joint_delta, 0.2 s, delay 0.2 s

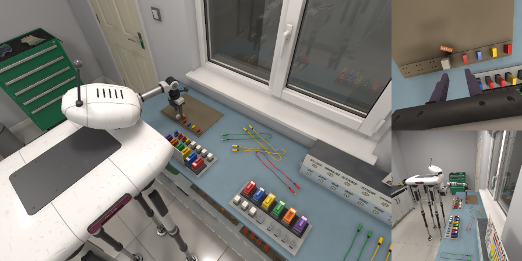R joints -88 96 89 101 83 89 -13, 649 305 120, 1 -1 -100, -1 -100 1, 36. Torso joints 592. Base. Camera 6 -587 1127, 43 51 -75, 67 -73 -10

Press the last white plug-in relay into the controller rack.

R505469538453538470544500 B500500500
